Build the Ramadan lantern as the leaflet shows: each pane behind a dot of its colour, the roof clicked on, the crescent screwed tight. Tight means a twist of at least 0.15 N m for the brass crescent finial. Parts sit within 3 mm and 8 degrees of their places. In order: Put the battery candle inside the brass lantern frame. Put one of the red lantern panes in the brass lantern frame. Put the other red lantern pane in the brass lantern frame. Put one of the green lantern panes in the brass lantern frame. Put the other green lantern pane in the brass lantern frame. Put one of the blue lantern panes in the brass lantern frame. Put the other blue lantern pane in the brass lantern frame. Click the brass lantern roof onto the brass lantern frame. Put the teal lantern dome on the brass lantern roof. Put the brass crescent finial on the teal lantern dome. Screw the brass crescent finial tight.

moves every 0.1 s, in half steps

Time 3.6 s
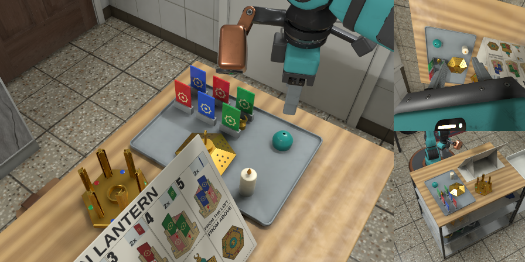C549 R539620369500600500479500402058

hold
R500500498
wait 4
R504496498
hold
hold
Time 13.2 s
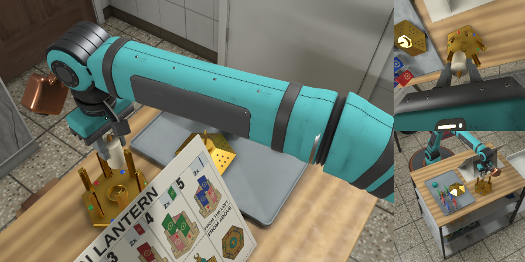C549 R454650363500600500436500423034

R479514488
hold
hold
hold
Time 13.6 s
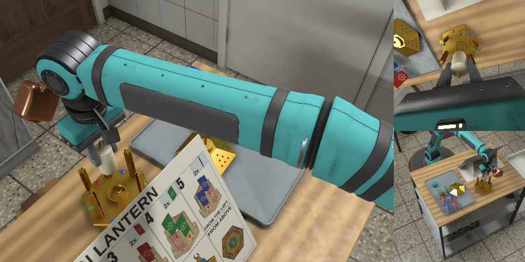C549 R451652362500600500436500423034

hold
hold
R502508498
R502522498
R502548498
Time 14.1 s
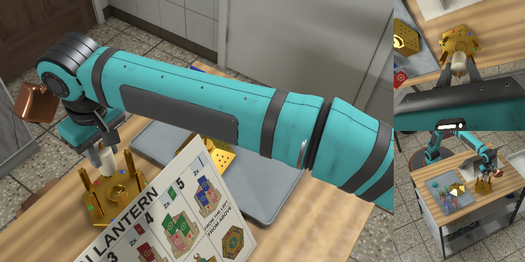C549 R451654362500600500436500423034

R502572498
R502592498
R502604498
R502598498
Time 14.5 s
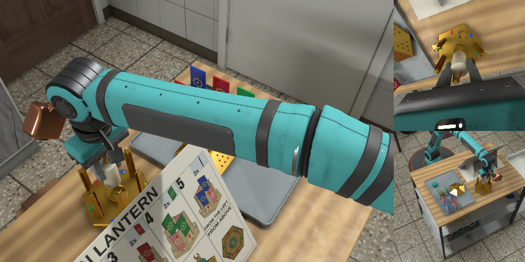C549 R451667362500600500436500423034

R504582498
R504558498
R504536498
hold
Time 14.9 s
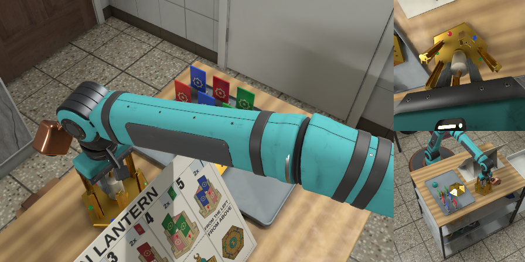C549 R451679362500600500436500423034

R502506498
hold
hold
R502496500500500500500
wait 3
R502498498500500500516
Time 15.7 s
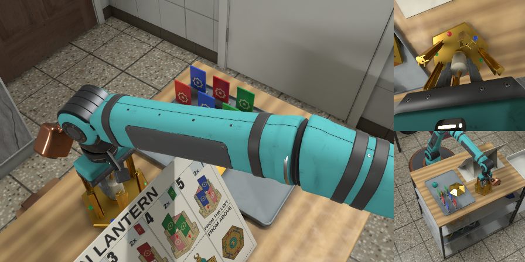C549 R451680362500600500436500423034

hold
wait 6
R502496500
R502494500
hold
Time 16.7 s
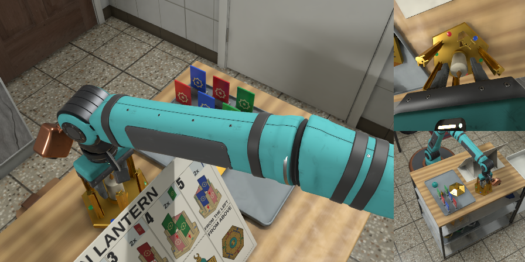C549 R451680362500600500436500423050

hold
hold
R504484500
R504468500
R504438500
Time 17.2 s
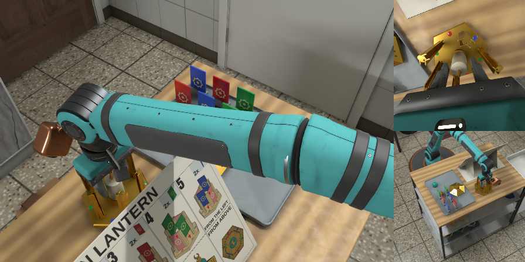C549 R451678362500600500436500423050

R502414500
R504404500
R507408507
R519426530
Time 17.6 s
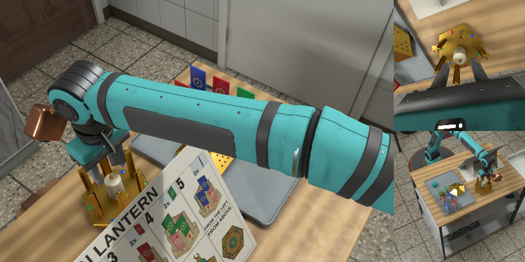C549 R451665362500600500436500423050

R531446557498498500480
R546466589
R558478610500496500500
R565488621
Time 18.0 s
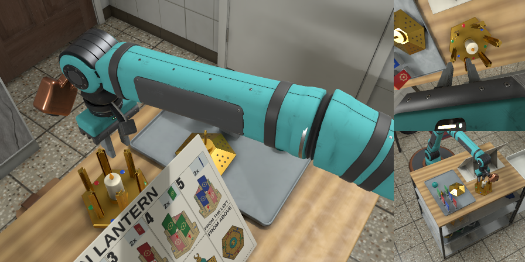C549 R457658374500600500437500423030

R569492625502496500500
R569498625500494500500
R568500627500494500500
R568504627500494500500
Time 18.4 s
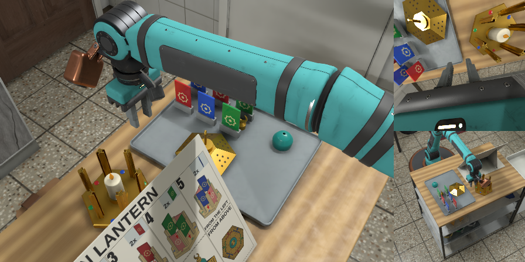C549 R467658393500600499439500421030

R568504627502494500500
R568508627
R567510627502496500500
R565516623500496500500
